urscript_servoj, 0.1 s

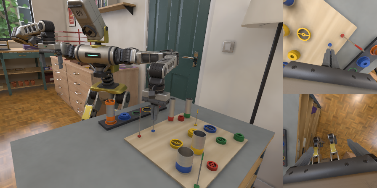R joints 117 44 -86 123 -61 98 -99, 312 -139 263, 0 0 -100, 0 -100 0, 110. L joints 107 79 -111 87 -87 86 -5, 411 496 100, 0 0 -100, -21 -98 0, 2. Torso joints 312. Base. Camera 1043 619 427, -91 -27 -32, -30 95 4
servoj([2.0466, 0.7766, -1.4988, 2.1411, -1.0614, 1.7163, -1.7251]) # right
rq_move(0) # right
servoj([1.8592, 1.3840, -1.9320, 1.5173, -1.5126, 1.4935, -0.0930]) # left
rq_move(250) # left
set_torso([0.312])
set_base([0.000, 0.000, 0.0000])

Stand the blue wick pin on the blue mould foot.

servoj([1.8961, 1.4104, -1.9021, 1.5922, -1.5189, 1.5573, -0.0423]) # left
rq_move(255) # left
set_base([0.000, 0.000, 0.0003])
